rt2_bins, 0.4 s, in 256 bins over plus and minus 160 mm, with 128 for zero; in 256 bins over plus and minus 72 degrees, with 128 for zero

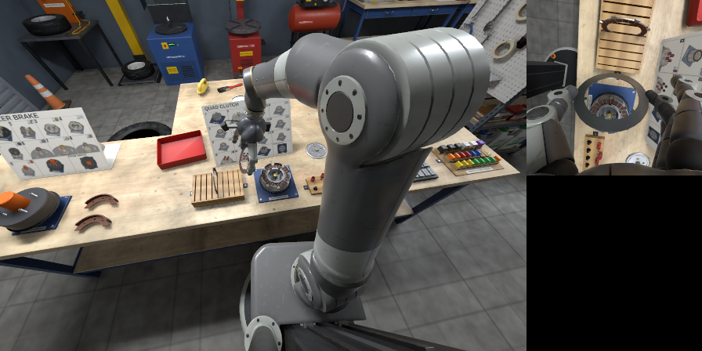R 480 201 217, -9 21 -97, 98 21 -5, 113, tips 0 -73 176, 30 98 174, 0 63 178, -30 100 175. Camera 12 154 746, 58 -2 -82, -4 -100 0

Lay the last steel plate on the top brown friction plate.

0 130 100 126 156 135 133 91 128 128 128 128 128 128 128 128 128 128 128 128
